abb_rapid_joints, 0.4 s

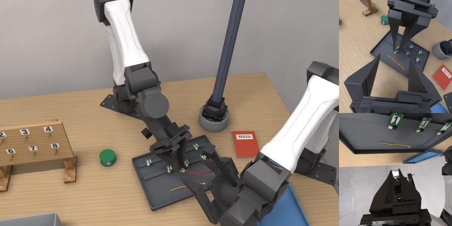R joints 46 -11 134 9 72 -16, 277 -12 92, 27 73 -63, -94 34 -1, 17. L joints 19 12 113 55 37 91, 300 43 134, -26 -76 -60, -95 33 0, 75. Camera 732 169 795, -64 -29 -71, -41 91 0
T_ROB_R: MoveAbsJ [46.4,-11.4,134.2,8.7,71.9,-15.8], vmax, fine, tool0;
T_ROB_R: g_MoveTo 16.9;
T_ROB_L: MoveAbsJ [19.3,11.6,112.7,55.0,37.0,90.6], vmax, fine, tool0;
T_ROB_L: g_MoveTo 75.0;

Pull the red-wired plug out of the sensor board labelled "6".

T_ROB_R: g_MoveTo 12.2;
T_ROB_L: MoveAbsJ [22.8,12.9,117.9,44.3,36.9,96.0], vmax, fine, tool0;
T_ROB_L: g_MoveTo 13.0;
